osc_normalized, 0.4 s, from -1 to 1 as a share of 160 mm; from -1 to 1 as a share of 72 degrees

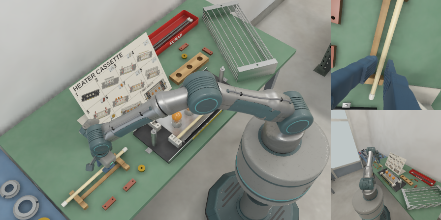R 476 570 63, 17 0 -98, 98 1 17, 19. Base. Camera -171 858 1347, 41 -41 -82, -72 -69 -2

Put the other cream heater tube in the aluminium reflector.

[0.023, 0.005, -0.207, 0.000, 0.000, 0.000, 0.58, 0.000, 0.000, 0.000]
